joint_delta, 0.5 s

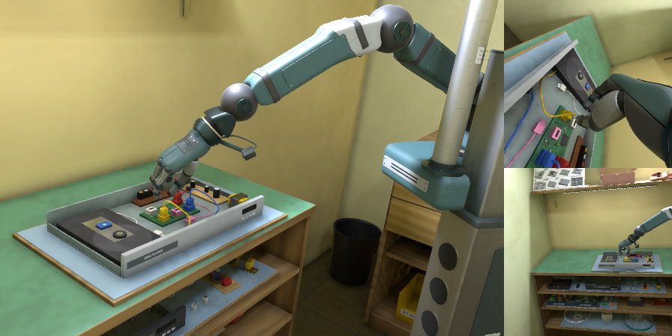R joints -92 54 70 12 -34, 47 750 90, 33 21 -92, -47 88 3, 12, tips 15 28 124, 15 66 126, 7 43 71. Torso joints 618. Base. Camera -882 891 490, 89 -31 -33, -29 -95 10

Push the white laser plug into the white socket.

R497527422565697501t500500501i500499500m500500503 B500500500
